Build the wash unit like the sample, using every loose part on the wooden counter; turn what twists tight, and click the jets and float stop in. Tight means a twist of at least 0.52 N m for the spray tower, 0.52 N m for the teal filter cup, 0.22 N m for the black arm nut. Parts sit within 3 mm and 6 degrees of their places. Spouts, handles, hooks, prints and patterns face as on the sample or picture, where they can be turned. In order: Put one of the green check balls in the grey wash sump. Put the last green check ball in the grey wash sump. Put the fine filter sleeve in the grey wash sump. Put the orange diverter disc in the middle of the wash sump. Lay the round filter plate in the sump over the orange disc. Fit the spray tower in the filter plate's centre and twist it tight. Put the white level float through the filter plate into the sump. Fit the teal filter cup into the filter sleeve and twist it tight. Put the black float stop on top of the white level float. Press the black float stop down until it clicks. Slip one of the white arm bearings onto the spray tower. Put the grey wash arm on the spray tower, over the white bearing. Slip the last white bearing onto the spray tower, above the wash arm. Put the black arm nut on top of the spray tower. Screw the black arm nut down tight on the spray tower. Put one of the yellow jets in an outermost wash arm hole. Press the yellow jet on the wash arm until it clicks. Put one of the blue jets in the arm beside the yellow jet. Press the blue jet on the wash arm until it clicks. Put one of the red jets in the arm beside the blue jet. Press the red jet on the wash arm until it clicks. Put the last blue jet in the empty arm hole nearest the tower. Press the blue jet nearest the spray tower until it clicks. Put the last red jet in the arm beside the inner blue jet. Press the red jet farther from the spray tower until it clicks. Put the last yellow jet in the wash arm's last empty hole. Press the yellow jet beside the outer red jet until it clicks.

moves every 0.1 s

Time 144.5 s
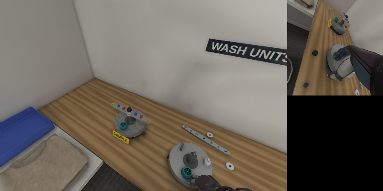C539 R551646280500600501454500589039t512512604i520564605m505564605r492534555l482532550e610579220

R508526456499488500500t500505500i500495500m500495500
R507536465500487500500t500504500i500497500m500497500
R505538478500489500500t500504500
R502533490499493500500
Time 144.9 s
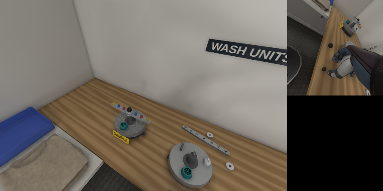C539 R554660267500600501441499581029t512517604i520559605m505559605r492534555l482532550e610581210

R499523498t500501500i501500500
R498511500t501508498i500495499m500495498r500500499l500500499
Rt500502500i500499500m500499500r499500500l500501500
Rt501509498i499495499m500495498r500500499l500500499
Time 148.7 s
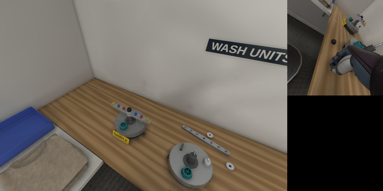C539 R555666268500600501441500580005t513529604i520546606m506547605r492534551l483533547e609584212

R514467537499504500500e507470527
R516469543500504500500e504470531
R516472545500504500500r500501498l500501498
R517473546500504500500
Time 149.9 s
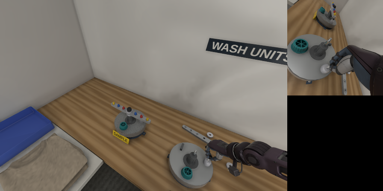C539 R573642314500600500453500588004t513529604i521545605m506547605r492536547l482535543e606562242

hold
hold
hold
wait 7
R498499499
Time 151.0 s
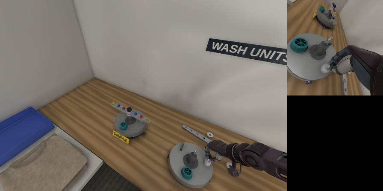C539 R574643314500600500454500589004t513529604i521545605m506547605r492536547l482535543e606563242

Rt503516493i497491496m499491495
hold
hold
hold
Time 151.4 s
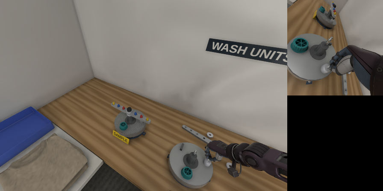C539 R573643314500600500454500589004t514529604i521545605m505547605r492536547l482535543e606563242

R498501500
R498503500
R498505500
R499506499t502516494m500493496
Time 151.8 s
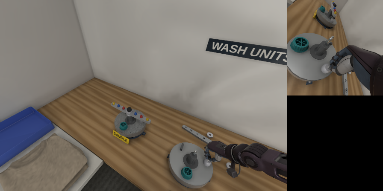C539 R573644314500600500454500589004t514529604i521545605m505547605r492536547l482535543e606564243

R499506499
R499506499
R498506499
R498504499
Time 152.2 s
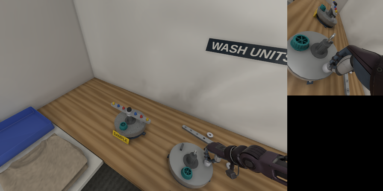C539 R573647314500600500454500589004t514529604i521545605m506547604r492536547l482535543e606565243

hold
R498501499
hold
hold
R499499500
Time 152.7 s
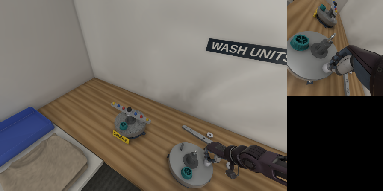C539 R573647314500600501454500589004t514529604i521545605m506547604r492536547l482535543e606566243

hold
hold
hold
R498501499t501512496i497493497m499494497
Rt500504499i499498499m500498499
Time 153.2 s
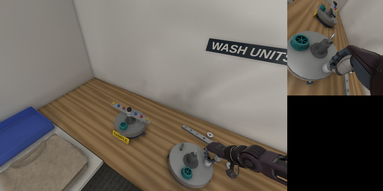C539 R574647314500600500454500589004t514529604i521546605m506547604r492536547l482535543e606566243

R497501499t500499500i500501500m500501500
R498499499t500497500i501503500m501504500
R498490499t500496500i501505500m500505500
R498480501
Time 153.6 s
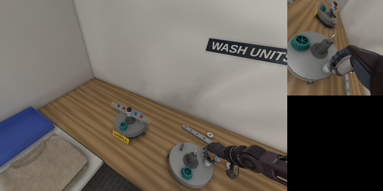C539 R573646314500600500453500589011t513526604i521548605m506551605r492536547l482535543e606565243

R496483508t500499500i500504500
R494494513i499504500m500502500r500500501l500500502
R495501511r500498505l500498504
R497501505i499502500m500501501r500499504l501497504
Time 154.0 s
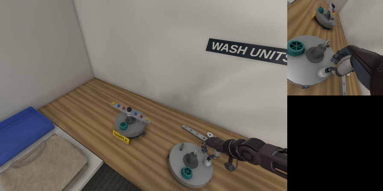C539 R572642318500600500454500589015t514525604i521553605m506553605r492536547l482535544e605564245

R499504500t499500501r500498506l501498504
R499507499l500500503
R498509500r500499504
R498510500r500500502l500500501
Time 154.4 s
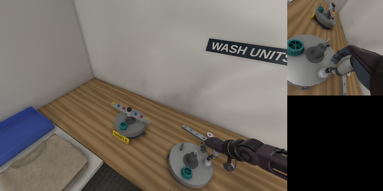C539 R572643318500600501454500589017t513525605i520554605m506554606r492534554l482533549e605565246

R499513500t499500500l501500501
R500516500499500500500
R500517500
hold
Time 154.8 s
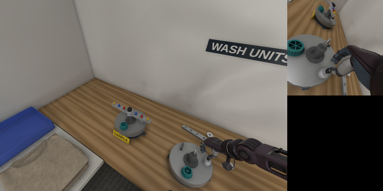C539 R572644320501600500454500589017t512524604i520554605m506554606r492534555l482533550e605566248

Rt500501500
hold
hold
R501504499t500502501
R502490500500502501500e504490495
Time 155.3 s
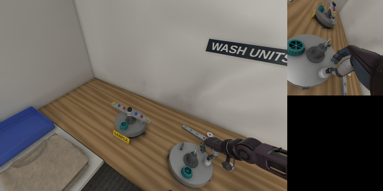C539 R572644319501600499454501589016t512525604i520554605m506554606r492534555l482533550e605565247

R507473505501505501500t501501501e505480494
R512458508501509500500t501500500
R520454511501511500500
R525459514501511500500t500499500
